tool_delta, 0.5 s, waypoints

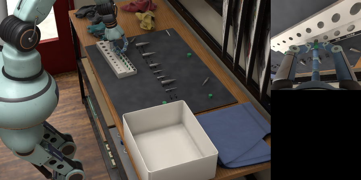R -115 1088 1695, 20 98 0, 50 -11 86, 11, tips 0 -14 147, 12 7 146, -10 5 145. Base. Camera 1151, -2 62 78, 100 3 0

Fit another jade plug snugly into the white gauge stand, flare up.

R503498508498498500489t500503498i497497498m500500500 B500500500
